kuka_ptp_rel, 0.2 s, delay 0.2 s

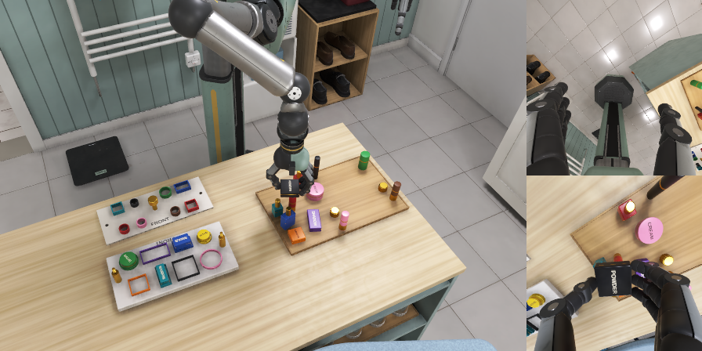R joints 27 129 -52 121 -56 19 89, 257 -584 124, 2 -1 -100, 97 22 2, 47, tips 0 -33 145, 23 32 147, 0 32 147, -23 32 147. L joints 143 10 -118 97 -67 50 -96, 484 29 315, 0 0 -100, 0 -100 0, 126, tips 0 76 145, 23 -74 147, 0 -74 147, -23 -74 147. Torso joints 724. Base. Camera 378 -1433 1122, -15 65 -75, 97 23 0

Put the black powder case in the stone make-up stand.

R: PTP_REL {A1 1.85, A2 1.48, A3 -5.15, A4 -3.88, A5 0.99, A6 1.42, A7 1.19}
R: GRIP(32.3)
